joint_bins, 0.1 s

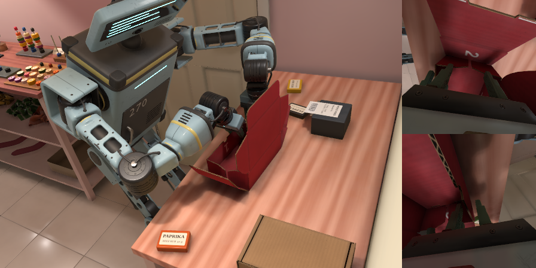R joints 98 18 -75 105 78 -73 -7, 440 73 917, 0 50 -87, -100 0 1, 31. L joints 120 30 -92 98 93 -89 -22, 511 116 942, 0 -1 -100, 100 -1 0, 72. Torso joints 404. Base. Camera 1003 -760 1672, -53 61 -59, 81 56 -15

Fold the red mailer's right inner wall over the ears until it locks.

132 136 134 135 134 123 133 102 128 128 128 128 128 128 128 167 128 128 128 128
